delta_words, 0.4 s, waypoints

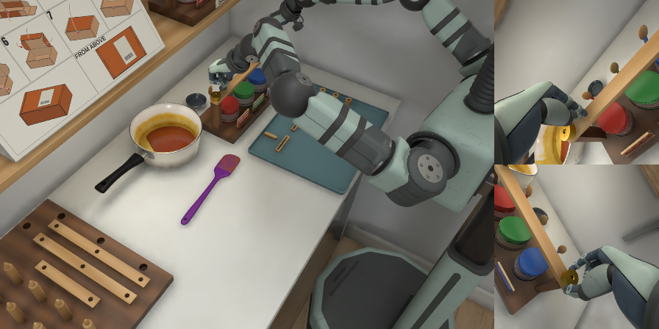R 93 821 1206, 1 100 -1, -96 1 28, 12, tips 7 21 105, 18 54 106, 6 37 58, -8 34 53. L -39 826 1003, -1 100 0, 84 1 -54, 0, tips 7 -43 102, 15 -36 103, 5 -36 62, -8 -34 55. Base. Camera 971, 3 76 65, 100 -3 0

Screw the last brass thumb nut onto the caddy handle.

R right 0 tipaway 0 open 5t506495500i494505500m500500499r500500499 L down 4 near 2 tipaway 0t506506503i499495502m500500500r500500500 B500500500
